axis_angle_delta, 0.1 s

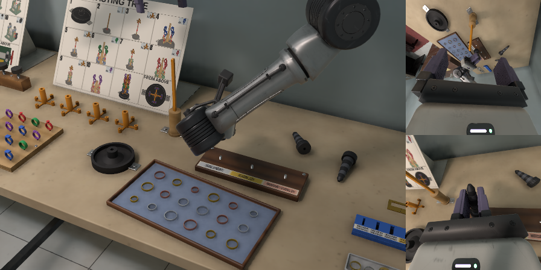R 149 -183 130, 94 5 -35, 5 -100 -2, 19. L 279 14 319, -20 -18 -96, 67 -74 0, 94. Base. Camera -669 -430 670, 77 27 -57, 34 -94 0

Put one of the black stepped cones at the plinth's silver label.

right position: -2.0 -0.8 -1.6; rotation: 0.03 -0.97 0.25 16.2; gripper: 0.0
left position: 0.0 0.0 0.0
base: 0.0 0.0 0.0
